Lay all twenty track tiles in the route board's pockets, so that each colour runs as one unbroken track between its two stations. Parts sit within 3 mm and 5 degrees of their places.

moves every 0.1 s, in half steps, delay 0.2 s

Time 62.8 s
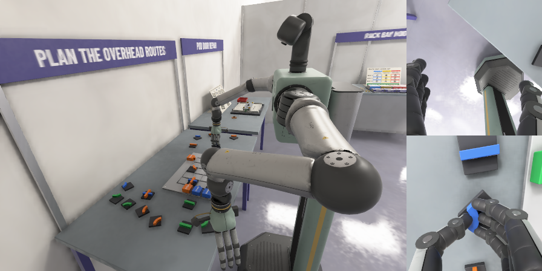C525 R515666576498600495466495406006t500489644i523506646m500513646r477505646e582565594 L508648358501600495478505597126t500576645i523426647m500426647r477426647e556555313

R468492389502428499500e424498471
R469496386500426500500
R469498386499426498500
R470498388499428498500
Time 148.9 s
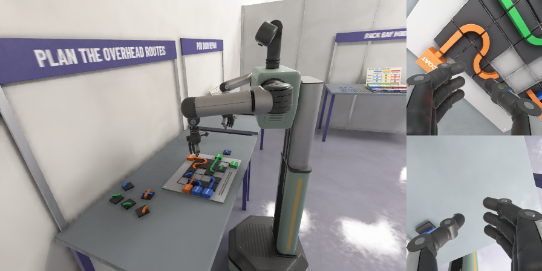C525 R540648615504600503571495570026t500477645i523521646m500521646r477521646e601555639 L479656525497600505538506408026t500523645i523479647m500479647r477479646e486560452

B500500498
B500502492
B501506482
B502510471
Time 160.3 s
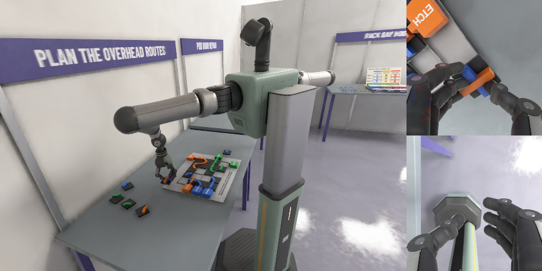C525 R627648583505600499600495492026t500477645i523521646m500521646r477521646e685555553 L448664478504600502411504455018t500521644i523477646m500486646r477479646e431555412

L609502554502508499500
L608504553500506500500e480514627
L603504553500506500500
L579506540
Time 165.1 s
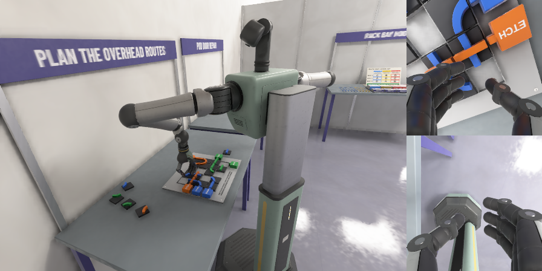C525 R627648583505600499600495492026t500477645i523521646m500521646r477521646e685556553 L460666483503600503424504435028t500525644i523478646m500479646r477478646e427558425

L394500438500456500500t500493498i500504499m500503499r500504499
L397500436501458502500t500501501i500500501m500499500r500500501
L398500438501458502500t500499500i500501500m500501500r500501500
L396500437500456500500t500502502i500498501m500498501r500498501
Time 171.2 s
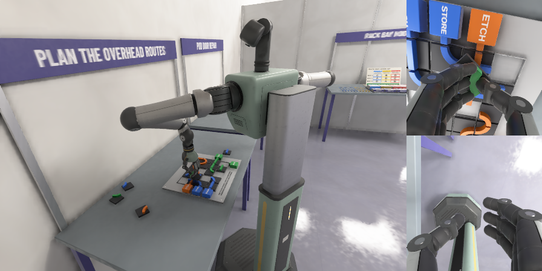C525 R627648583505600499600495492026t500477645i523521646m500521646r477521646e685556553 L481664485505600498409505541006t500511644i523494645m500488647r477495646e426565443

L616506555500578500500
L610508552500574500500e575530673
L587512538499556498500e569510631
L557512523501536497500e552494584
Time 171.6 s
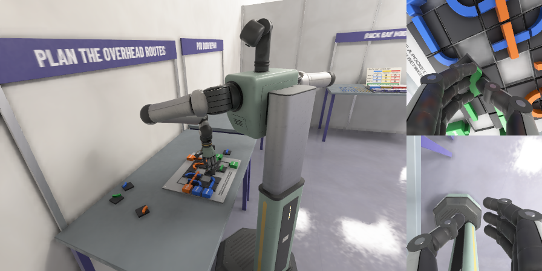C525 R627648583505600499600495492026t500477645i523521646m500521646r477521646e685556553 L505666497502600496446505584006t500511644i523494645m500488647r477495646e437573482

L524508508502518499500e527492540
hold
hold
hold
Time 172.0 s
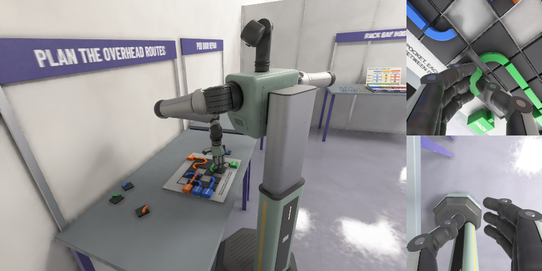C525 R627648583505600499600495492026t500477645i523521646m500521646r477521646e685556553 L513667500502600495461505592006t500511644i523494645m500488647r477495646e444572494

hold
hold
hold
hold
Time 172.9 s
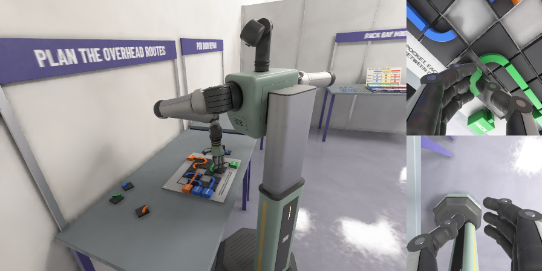C525 R627648583505600499600495492026t500477645i523521646m500521646r477521646e685556553 L512668500502600495462505592006t500511644i523494645m500488647r477495646e443571494

L501524497
L501520497
L499516498
L498512496m500517492r500508496
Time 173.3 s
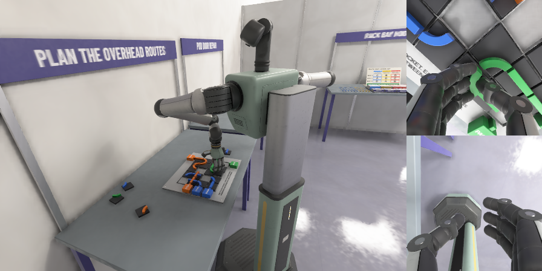C525 R627648583505600499600495492026t500477645i523521646m500521646r477521646e685556553 L512672500502600495462505593006t500511644i523494645m500488647r477495646e444572494

hold
L499502498
hold
hold
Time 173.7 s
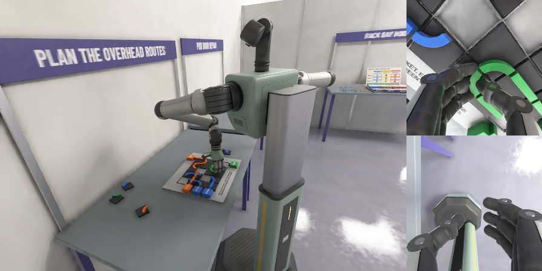C525 R627648583505600499600495492026t500477645i523521646m500521646r477521646e685556553 L512674500502600495462505593006t500511644i523494645m500488647r477495646e444573494

L501500497t500490496i500505498m500509497r500504499
Lt500501500i500501500m500501500r500501500
Li500499500m500499500r500499500
L499500498
Lt500501500i500499500m500499500r500499500
Li500499500r500499500
Lt500505500i500494500m500495500r500494500
Lt500511500i500486500m500491499r500486500
Lt500514500m500492499
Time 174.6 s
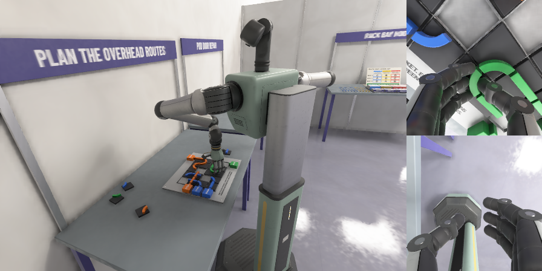C525 R627648583505600499600495492026t500477645i523521646m500521646r477521646e685556553 L512674500502600495462505593012t500514644i523491646m500485647r477492646e444573494

Lt500514501i500492501m500497500
L500490496t500511501
L499476498t500508501m500501500
L503468510500496500500t500500501
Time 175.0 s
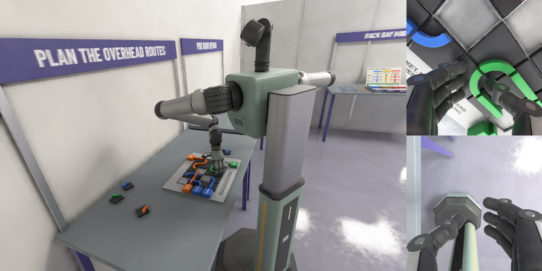C525 R627648583505600499600495492026t500477645i523521646m500521646r477521646e685556553 L512674500502600495462505593031t500527644i523479646m500478647r477479646e444573494

L509468527500490500500t500495501
L518474553500480500500t500493500
L529484582500470500500t500495500
L533492600500462500500e547474557
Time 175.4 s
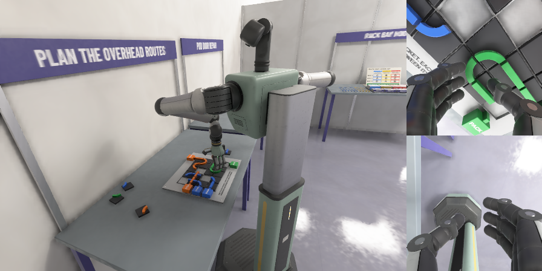C525 R627648583505600499600495492026t500477645i523521646m500521646r477521646e685556553 L514667506502600496455505589029t500526645i523479647m500479647r477479646e446568498

L535496608500460500500e553470560
L535498608501462502500e554484553
L536498605503462501500e554500544
L535500603502460499500e557506541
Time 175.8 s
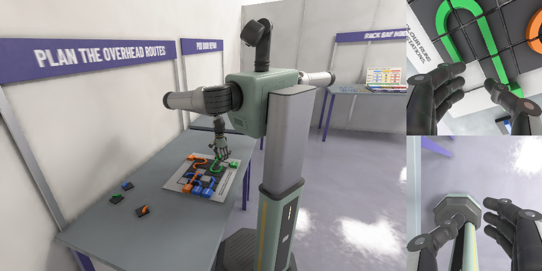C525 R627648583505600499600495492026t500477645i523521646m500521646r477521646e685556553 L523666532503600496429505571027t500523645i523479647m500479647r477479646e457564510

L536502605502460499500
L535504603502462499500
L536506605503462501500
L530510590501466502500
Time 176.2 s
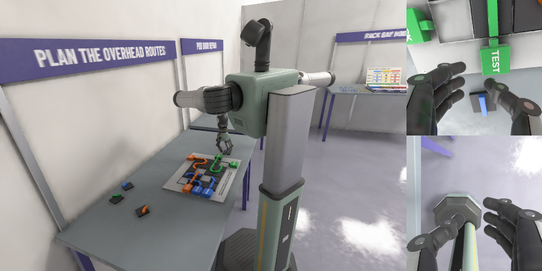C525 R627648583505600499600495492026t500477645i523521646m500521646r477521646e685556553 L530667553505600497414505550027t500523645i523479647m500479647r477479646e470566518

L523512562502476499500
L511510535502486499500
hold
hold
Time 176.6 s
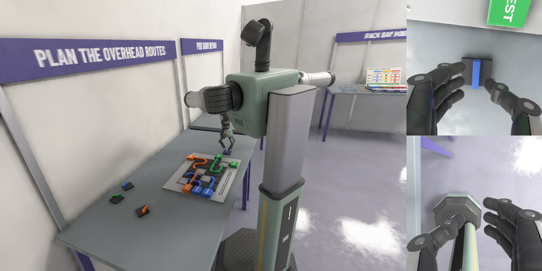C525 R627648583505600499600495492026t500477645i523521646m500521646r477521646e685556553 L535669568505600498405506532027t500523645i523479647m500479647r477479646e482569523

L498498496
hold
L501506497t500496500i500504500m500504500r500503500
L499522494t500495500i500505500m500505500r500504500
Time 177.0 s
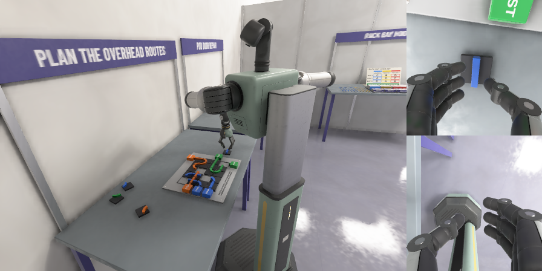C525 R627648583505600499600495492026t500477645i523521646m500521646r477521646e685556553 L535669568505600498406505532027t500523645i523479647m500479647r477479646e482569523

L499528494t500495500i500505500m500505500
L498526496t500495500i500505500m500505500r500504500
L498520496t500495500i500505500m500505500r500504500
L500512496t500495500i500505500m500505500r500504500
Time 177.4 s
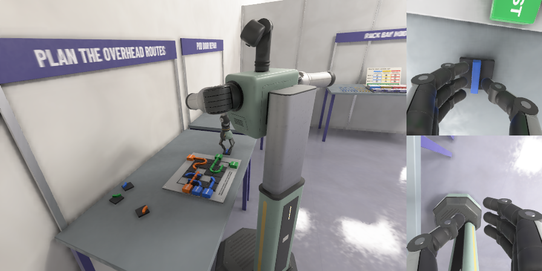C525 R627648583505600499600495492026t500477645i523521646m500521646r477521646e685556553 L535675568505600498406505532016t500518645i523485647m500484647r477483646e483572523

L501506497t500495500i500505500m500506500r500504500
Lt500499500i500501500m500506500r500504501
Lm500501499r500504500
Lm500500499r500505500
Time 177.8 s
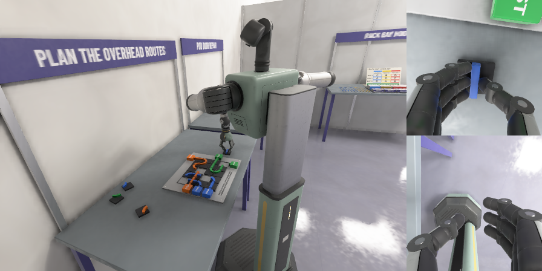C525 R627648583505600499600495492026t500477645i523521646m500521646r477521646e685556553 L535676568505600498405505532009t500515645i523488647m500489648r477488647e483573523

Li500502499m500503499r500501500
Lt500491497i500506498m500508498r500504498
Lt500483493i500510496m500512496r500509496
L498500496t500477488i500513494m500515494r500512494
L498492496500500500500r500512495
L499476498i500512495
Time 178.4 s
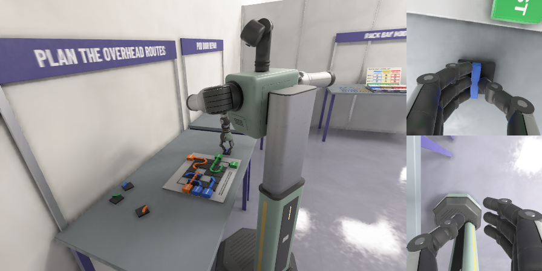C525 R627648583505600499600495492026t500477645i523521646m500521646r477521646e685556553 L535676567505600498406505532006t500513644i523489646m500490647r477489646e483573523

L501456497t500479489
L495450487500494500500
L484454468500484500500
L468466442500470500500e442482478
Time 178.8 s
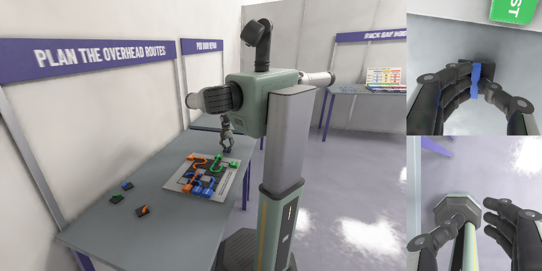C525 R627648583505600499600495492026t500477645i523521646m500521646r477521646e685556553 L535669567505600498405505531006t500513644i523489646m500490647r477489646e480569523

L455478413500454500500e425476467
L447488397500444500500e415486453
L446494391500442500500e417484448
L446498391500442500500e424490444
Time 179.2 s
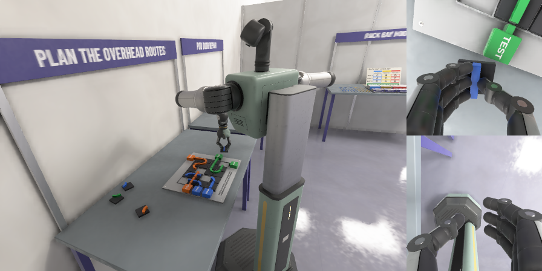C525 R627648583505600499600495492026t500477645i523521646m500521646r477521646e685556553 L526664550505600500400505500006t500513644i523489646m500490647r477489646e464565515

L446498391500440500500e427500436
L446500391499440498500e431510427
L445498393499442498500
L444500391498442501500
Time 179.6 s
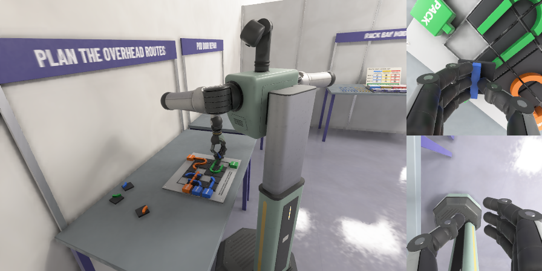C525 R627648583505600499600495492026t500477645i523521646m500521646r477521646e685556553 L514664527504600503410505457006t500513644i523489646m500490647r477489646e448565501

L446502391498440501500
L447504392500440500500
L446506391500442500500
L454510407500450500500e462504396
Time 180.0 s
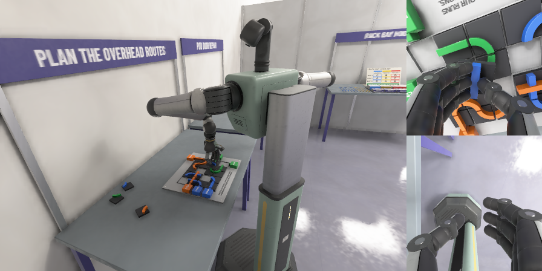C525 R627648583505600499600495492026t500477645i523521646m500521646r477521646e685556553 L502665504503600504438505422006t500513644i523489646m500490647r477489646e434568480

L468514433500464500500e476506418
L482512464498480501500e488512450
L493506486e495510478
hold
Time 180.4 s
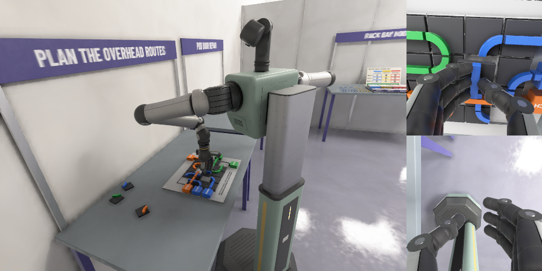C525 R627648583505600499600495492026t500477645i523521646m500521646r477521646e685556553 L495667489502600505462505408006t500513644i523489646m500490647r477489646e429570462

hold
L501498497
hold
hold
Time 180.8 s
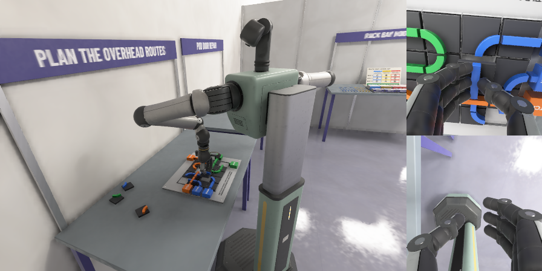C525 R627648583505600499600495492026t500477645i523521646m500521646r477521646e685556553 L494667489502600504463505407006t500513644i523489646m500490647r477489646e429570461

hold
L498516496502500499500
L497530495
L497528495
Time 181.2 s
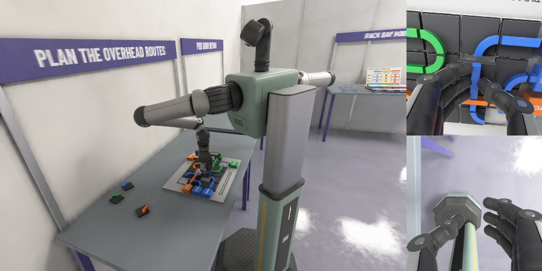C525 R627648583505600499600495492026t500477645i523521646m500521646r477521646e685556553 L494669489502600505462505407006t500513644i523489646m500490647r477489646e429571460

L499520498
L501514497
L501512497
hold
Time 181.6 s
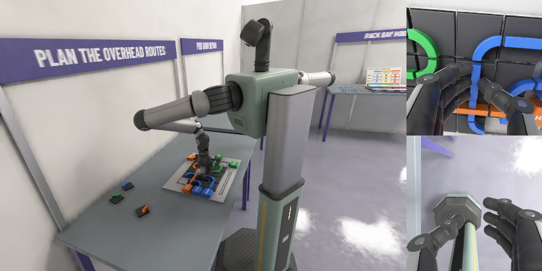C525 R627648583505600499600495492026t500477645i523521646m500521646r477521646e685556553 L494674489502600505463505407006t500513644i523489646m500490647r477489646e429574458

L499502498
hold
hold
L499502498500498500500t500489496i500506498m500508497r500506498
L499500498t500499500i500501500m500501500r500501500
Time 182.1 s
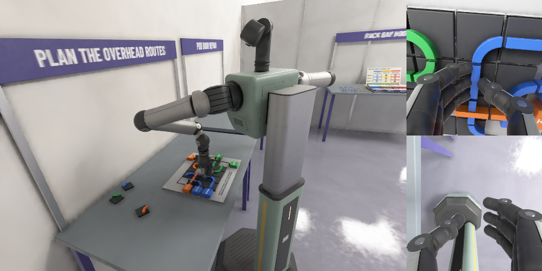C525 R627648583505600499600495492026t500477645i523521646m500521646r477521646e685556553 L494674489502600505462506407006t500513644i523489646m500490647r477489646e429574458

Lt500501500i500499500m500499500r500499500
hold
Lt500501500i500499500m500499500r500499500
Lt500501500i500499500m500499500
Lt500505500i500494500m500495500r500495500
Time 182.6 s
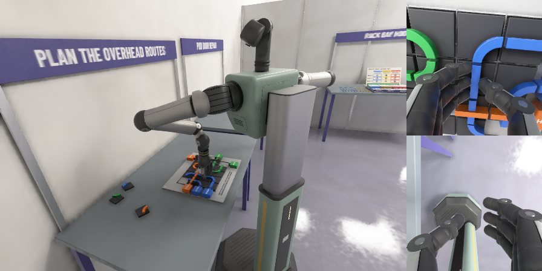C525 R627648583505600499600495492026t500477645i523521646m500521646r477521646e685556553 L494674489502600505463505407010t500515644i523487647m500487647r477487647e429574458

Lt500510500i500491499m500490499r500491499
Lt500512500i500493499m500492499
Lt500512501i500496500r500495500
L501492497t500510501
L501478497
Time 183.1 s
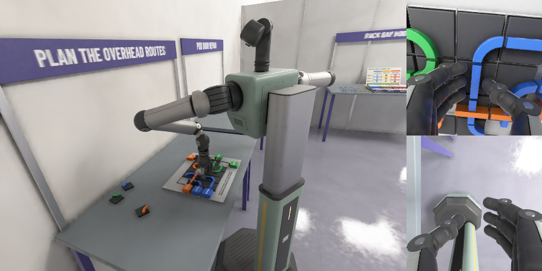C525 R627648583505600499600495492026t500477645i523521646m500521646r477521646e685556553 L494674489502600505463505407027t500523644i523480646m500479647r477479646e429574458

L492468493502496499500t500500501
L477468481502486499500t500495500
L456474462500470500500t500494500
L431482445500454500500t500495500
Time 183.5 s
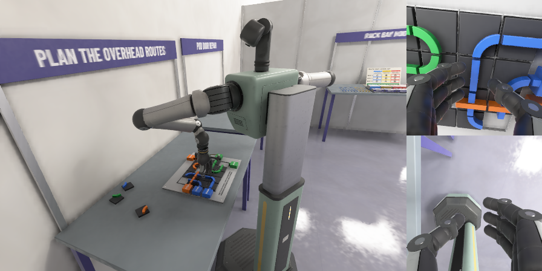C525 R627648583505600499600495492026t500477645i523521646m500521646r477521646e685556553 L492669487502600506468506406031t500528645i523479646m500479646r477479647e427570453

L413490432500442500500
L409496428500440500500
L409500428500438500500
L411500431500438500500
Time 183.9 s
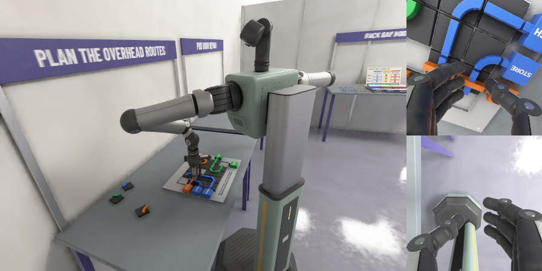C525 R627648583505600499600495492026t500477645i523521646m500521646r477521646e685556553 L475666474500600506506506400027t500523645i523479646m500479646r477479647e428562421

L412500433500440500500
L409500432500440500500
L411500431498440501500e554478421
L410500429498438501500e552488435
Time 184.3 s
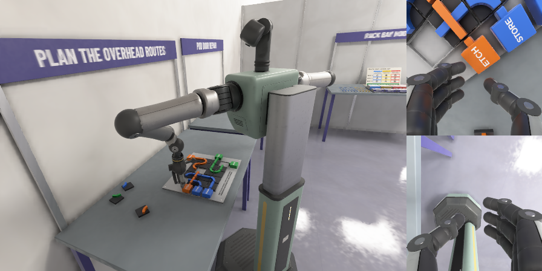C525 R627648583505600499600495492026t500477645i523521646m500521646r477521646e685556553 L455666460498600505550506413026t500523645i523479646m500479646r477479647e440554395

L411500431500438500500
L410502429500440500500
L408504430498440501500
L411508431498440501500e518498482
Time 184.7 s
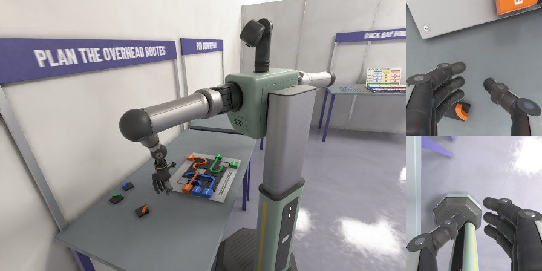C525 R627648583505600499600495492026t500477645i523521646m500521646r477521646e685556553 L435667445496600504583505445026t500523645i523479646m500479646r477479647e449551383

L422510439499446503500e510502488
L444512457499462503500e504504498
L468512473498478501500
L486506491
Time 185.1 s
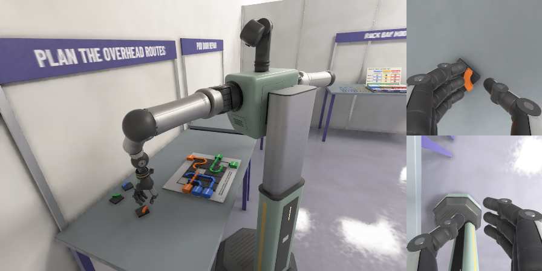C525 R627648583505600499600495492026t500477645i523521646m500521646r477521646e685556553 L418669432495600501598505480026t500523645i523479646m500479646r477479647e452551380

L498500496500498500500
hold
hold
hold
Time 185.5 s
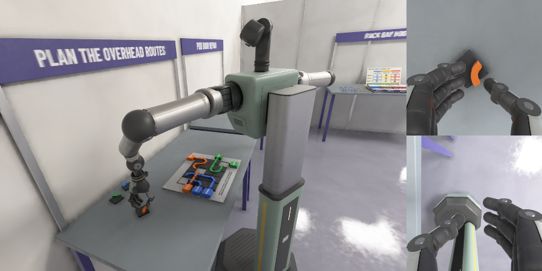C525 R627648583505600499600495492026t500477645i523521646m500521646r477521646e685556553 L416670431496600501599505484026t500523645i523479646m500479646r477479647e451552381

L500514500t500499500i500501500m500501500r500501500
L499528498t500495500i500504500m500505500r500505500
L499530498i500505500
L501522497t500495500m500505500r500505500
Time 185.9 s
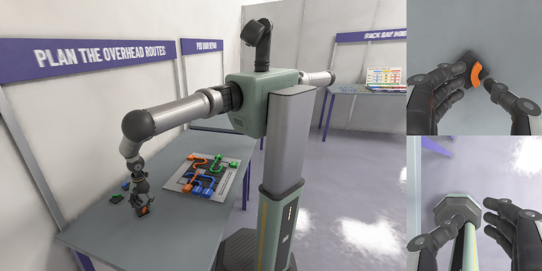C525 R627648583505600499600495492026t500477645i523521646m500521646r477521646e685556553 L416673431495600501599505484024t500522645i523480646m500480647r477480647e450552383

L502514499t500495500i500505500m500505500r500505500
L504510498t500495500i500505500m500505500r500505500
Lt500495500i500505500m500505500r500505500
Lt500495500i500505500m500505500r500505500
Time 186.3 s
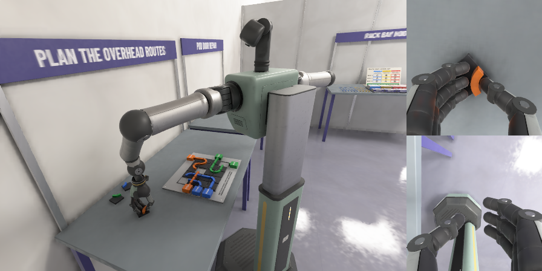C525 R627648583505600499600495492026t500477645i523521646m500521646r477521646e685556553 L416677431496600501599505484012t500515645i523487647m500486647r477487647e448552384

Li500505500m500500499r500505500
Lt500501500i500505500m500500499r500505500
Lt500501500i500505500r500505500
Lt500496499i500501499m500504499r500502499
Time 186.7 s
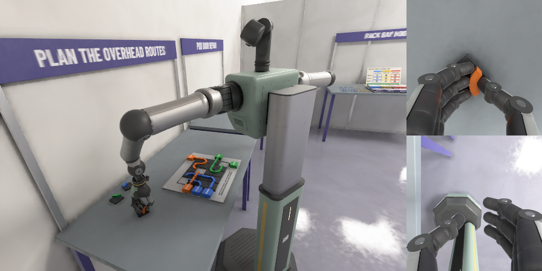C525 R627648583505600499600495492026t500477645i523521646m500521646r477521646e685556553 L416677431496600501599504484010t500513645i523492647m500485647r477491647e448552385

Lt500487495i500505497m500508497r500505497
Lt500480490i500508495m500512496r500509495
Lt500478489i500510495m500513495r500511495
Lt500480489
Lt500480490m500513495
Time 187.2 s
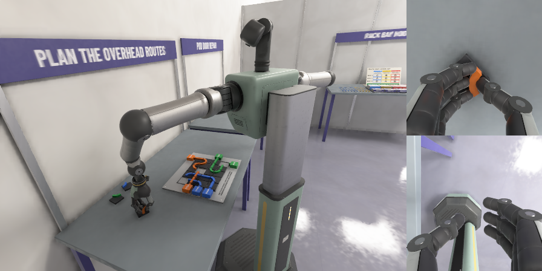C525 R627648583505600499600495492026t500477645i523521646m500521646r477521646e685556553 L416677431496600501599504484007t500511644i523494645m500486646r477493646e448553385

L499494498
L499484498
L502466499
L505452502501504502500
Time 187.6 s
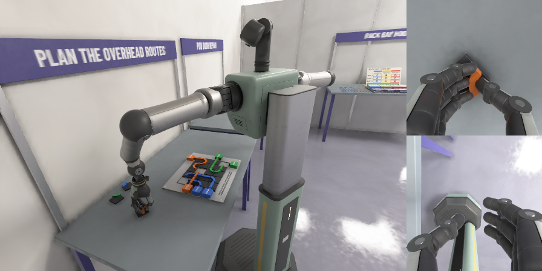C525 R627648583505600499600495492026t500477645i523521646m500521646r477521646e685556553 L416676431495600501599505484006t500510644i523494645m500486646r477493646e448552384

L516452514501516502500
L531462534500532500500
L553474560499558498500e493504508
L570484579499578498500
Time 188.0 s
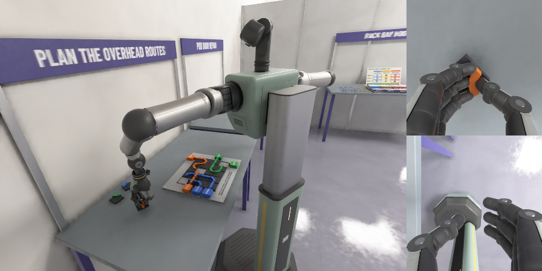C525 R627648583505600499600495492026t500477645i523521646m500521646r477521646e685556553 L421666436495600502594505467006t500510644i523494645m500486646r477493646e452550380

L577490589500586500500
L580496590500588500500
L581498589502588499500
L581500589501588497500
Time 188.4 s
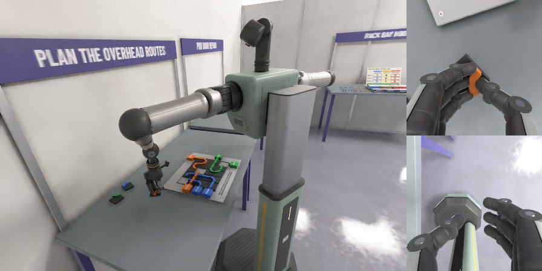C525 R627648583505600499600495492026t500477645i523521646m500521646r477521646e685556553 L435664453496600504562505422006t500510644i523494645m500486646r477493646e445552388

L581500587499588498500
L580498590502588499500
L579498588502586499500e452522617
L578498586500586500500
